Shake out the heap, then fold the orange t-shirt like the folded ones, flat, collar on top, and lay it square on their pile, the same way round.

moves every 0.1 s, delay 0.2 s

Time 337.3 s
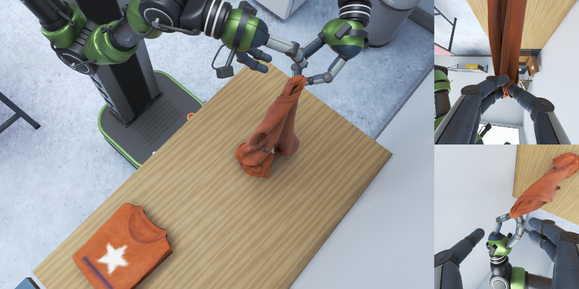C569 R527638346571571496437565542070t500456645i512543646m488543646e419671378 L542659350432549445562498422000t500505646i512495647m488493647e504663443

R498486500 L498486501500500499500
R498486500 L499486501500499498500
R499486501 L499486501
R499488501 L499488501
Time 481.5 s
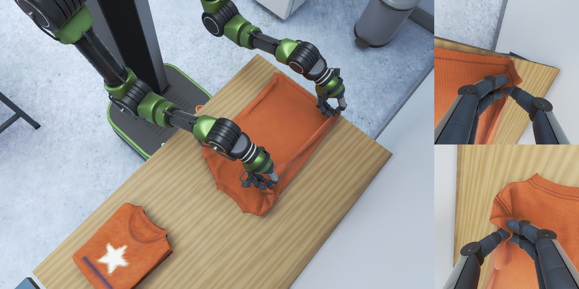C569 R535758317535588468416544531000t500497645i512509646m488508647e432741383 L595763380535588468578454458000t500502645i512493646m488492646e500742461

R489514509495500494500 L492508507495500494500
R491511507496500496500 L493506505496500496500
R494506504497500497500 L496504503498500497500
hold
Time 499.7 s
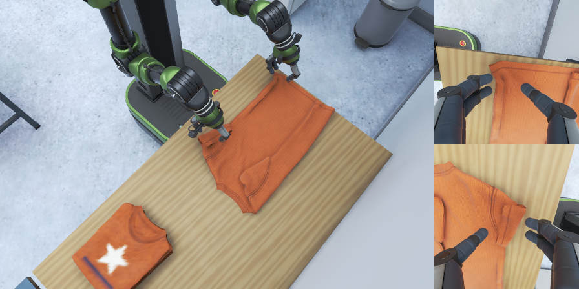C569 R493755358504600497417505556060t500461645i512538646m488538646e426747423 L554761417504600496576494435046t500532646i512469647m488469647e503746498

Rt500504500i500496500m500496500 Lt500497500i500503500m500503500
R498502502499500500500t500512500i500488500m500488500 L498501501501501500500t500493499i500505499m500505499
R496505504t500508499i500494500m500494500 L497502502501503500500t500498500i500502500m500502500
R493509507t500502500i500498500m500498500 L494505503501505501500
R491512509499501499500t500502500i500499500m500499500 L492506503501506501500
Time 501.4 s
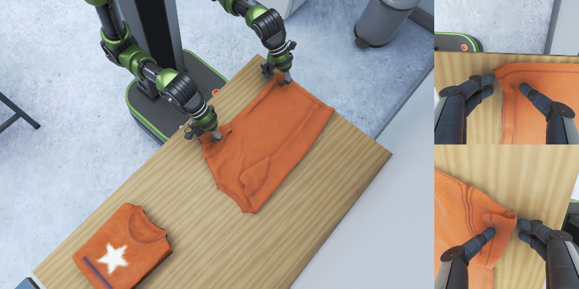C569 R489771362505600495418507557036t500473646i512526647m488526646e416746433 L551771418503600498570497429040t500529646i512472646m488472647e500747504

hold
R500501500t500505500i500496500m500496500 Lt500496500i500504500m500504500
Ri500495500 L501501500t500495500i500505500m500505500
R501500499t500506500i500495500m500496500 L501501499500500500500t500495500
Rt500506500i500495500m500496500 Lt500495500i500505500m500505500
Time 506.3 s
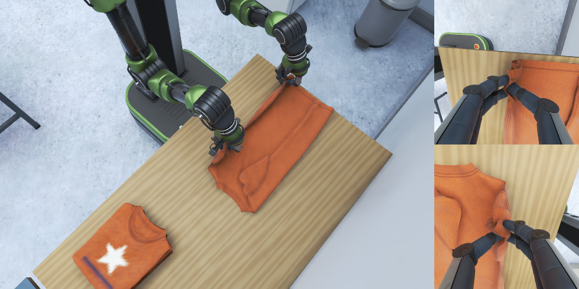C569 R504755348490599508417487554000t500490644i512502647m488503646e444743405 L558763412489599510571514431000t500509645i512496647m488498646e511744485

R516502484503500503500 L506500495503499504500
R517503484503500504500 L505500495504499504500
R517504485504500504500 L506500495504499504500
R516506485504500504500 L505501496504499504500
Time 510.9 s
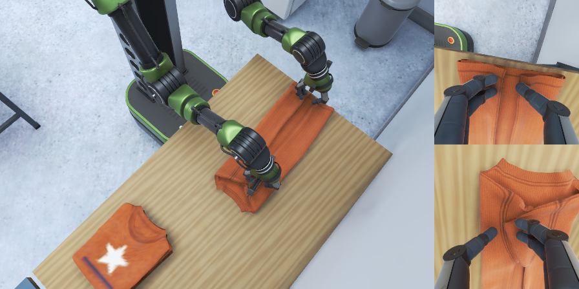C569 R533764320499600500413500550029t500477646i512522647m488522647e459733389 L579768396500600501580500440028t500523645i512478646m488478646e519740476

R502480492500495500500 L506480497499493500500
R501479493500495500500 L504479498499493500500
R499478494500494500500 L503479499500494500500
R498479495500495500500 L502479499500494500500
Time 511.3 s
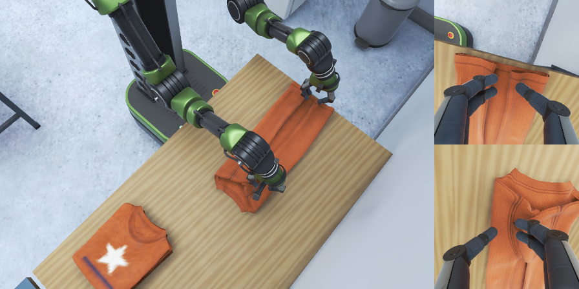C569 R534760317499600500411499546029t500477646i512522647m488522647e462730385 L582764394500600501584501446028t500523645i512478646m488478646e522737471

R498481496500495500500 L501481500500495500500
R498485497 L500485501500496500500
hold
hold
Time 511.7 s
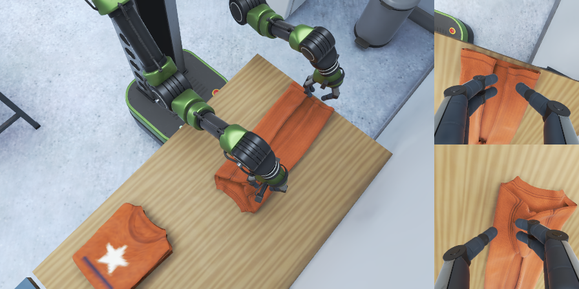C569 R534753315499600500408499539029t500477646i512522647m488522647e463728382 L583756394500600500588500453028t500523645i512478646m488478646e524736468

L500498501500499500500
hold
hold
hold
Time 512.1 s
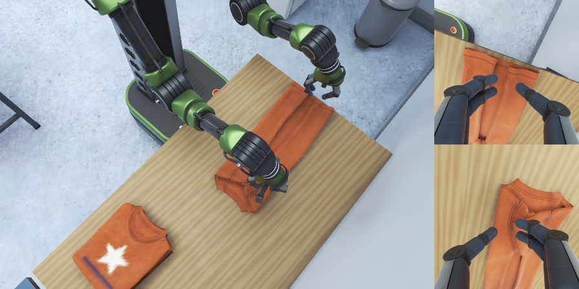C569 R534751314499600500408499539029t500477646i512522647m488522647e464727381 L583755394500600500589500454028t500523645i512478646m488478646e524735468

R499499500500497499500t500492500i500508500m500508500 L493499497494494504500t500508500i500492500m500492500
R498499499500494499500 L486498491488486510500
R497499497500490499500m500506500 L479496482479475518500
R496500496500488499500 L476493474474466524500
R496500495501486499500 L478489469471460528500
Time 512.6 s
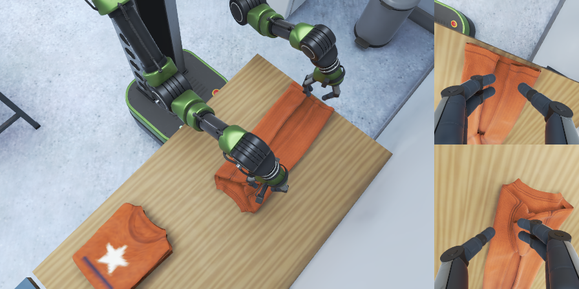C569 R534751314500600500407500536039t500471646i512527647m488528647e463727381 L581755393496600495591502459039t500529646i512473646m488473646e524735468

R496501495501485499500 L482485468471457530500
R496500495501485499500 L488480470472456532500
R496500495500485499500 L494478472473455533500
R496499495500485499500 L501476476475455533500
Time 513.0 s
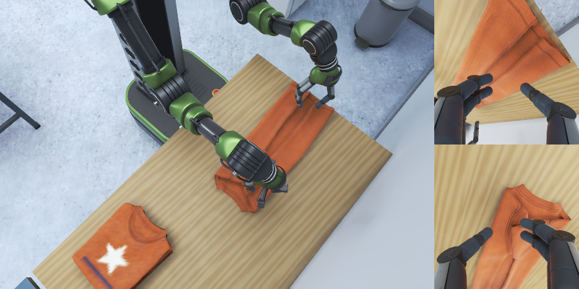C569 R533751313501600501403500524044t500469646i512530647m488530647e463726378 L574752384479591464598519491044t500531646i512470646m488470646e524736470

R496500495500485499500 L506476480478455533500
R496500496501485499500 L512477486480455534500
R496500495501485499500 L516479491481454535500
R496500495501485499500 L519482496483454535500
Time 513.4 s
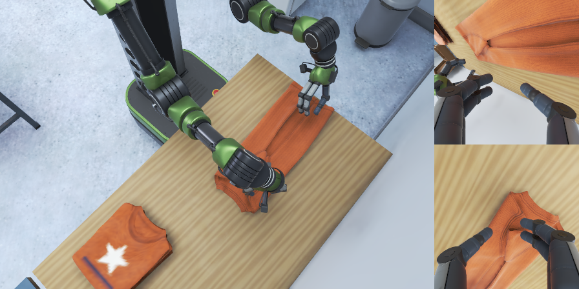C569 R531752310501600501400501504044t500469646i512530647m488530647e463724375 L572744372480562424573561530044t500531646i512470646m488470646e524737472

R496500495500485499500 L521485501485454536500
R496500495500485499500 L523490507488455536500
R496500495500485498500 L523495512490455537500
R496500495501485498500 L522500517492455537500
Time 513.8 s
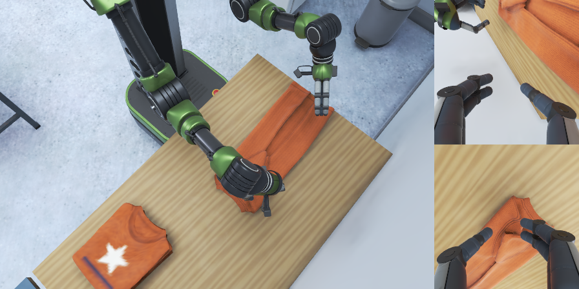C569 R530752309502600502401502489044t500469646i512530647m488530647e463722372 L578737369501543410530586541044t500531646i512470646m488470646e524737473

R495500495501485499500 L519505521494455537500
R496499495501485499500 L516509525496455537500
R496499495500485499500 L512513528498456537500
R496500495500485498500 L506516532499456538500
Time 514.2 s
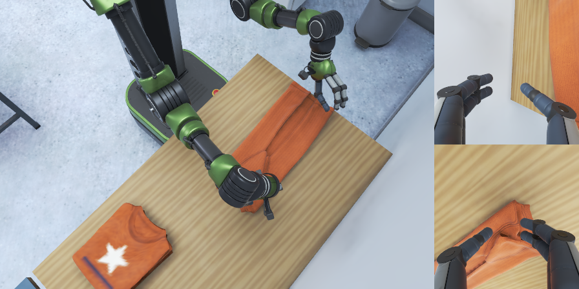C569 R529753307503600503405504470044t500469646i512530647m488530647e463719369 L587736374534541415464589528044t500531646i512470646m488470646e525738475

R496500495500485498500 L501519534501457538500
R496500495500485498500 L494520536503457539500
R496500495500485499500 L488521537506458539500
R496500495500485499500 L481520538508459539500
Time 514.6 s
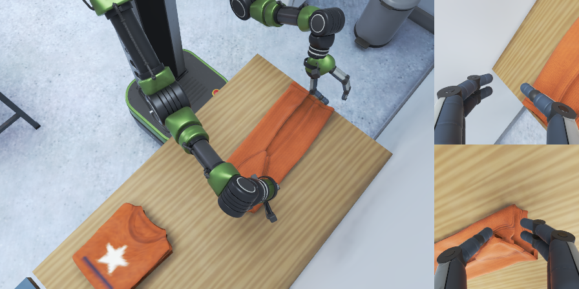C569 R528753304505600504412506454044t500469646i512530647m488530647e463716365 L590742384551559437423564497044t500531646i512470646m488470646e525739477

R496500495500485499500 L474518538509460539500
R495500495500485498500 L468515538511461539500
R495500496500486498500 L465511537512462538500
R496499497500488498500 L467507531512468533500
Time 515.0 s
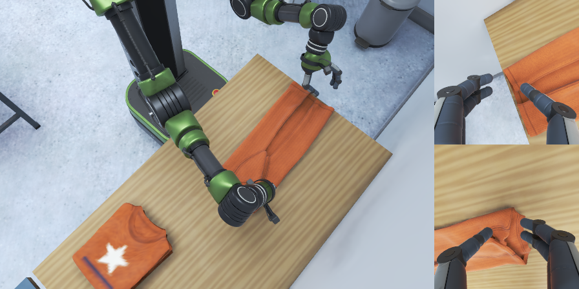C569 R527753302505600505421507439044t500469646i512530647m488530647e464712361 L585749397542584466413527460044t500531646i512470646m488470646e525739478

R497499498500490499500 L472503524510476526500
R499499499 L482501515507485516500
hold
hold
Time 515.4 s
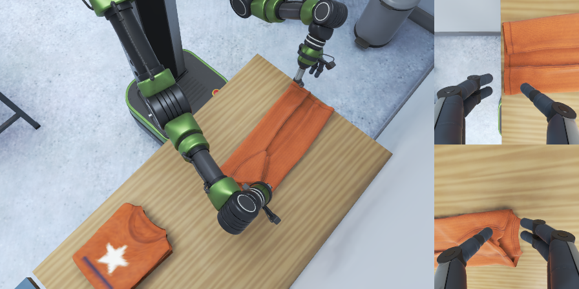C569 R525753301506600506431509428044t500469646i512530647m488530647e465708359 L573753408514598489428503430044t500531646i512470646m488470646e525739480

hold
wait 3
R500499502 B500499500
R501499503 B500498500
R501499503 B500497500
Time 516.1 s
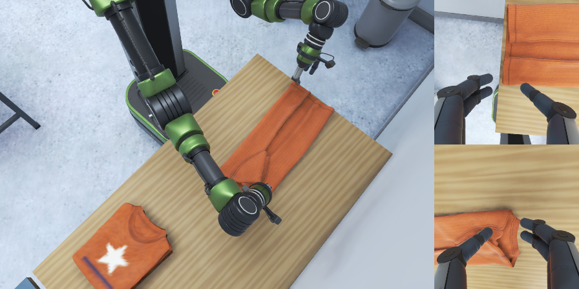C569 R525753301506600506433509426044t500469646i512530647m488530647e465707358 L571753410508599494433501426044t500531646i512470646m488470646e525739480

R502499504 B500497500
R503499505 B500496500
R504499506 L499499501 B500495500
R504499506 B500494500
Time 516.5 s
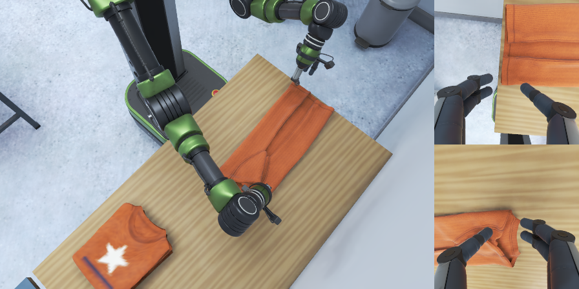C569 R525753300506600506433509426044t500469646i512530647m488530647e465707358 L571753409508599494433501426044t500531646i512470646m488470646e524739479

R504499506 B500494500
R505499507 B500493500
R506499508 B500493500
R506499509 B500492500
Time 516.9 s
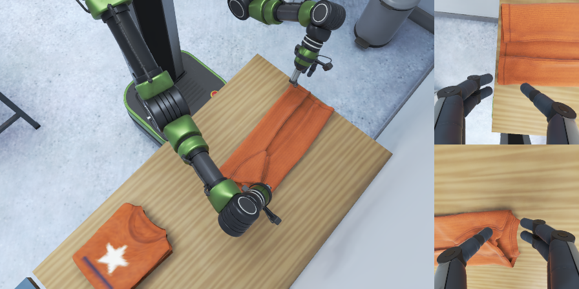C569 R525754300506600506433509426044t500469646i512530647m488530647e464708357 L569753407508599494433501426044t500531646i512470646m488470646e523739477

R507499510 B500491500
R507499510 B500490500
R508499511 B500490500
R508499511 B500490500
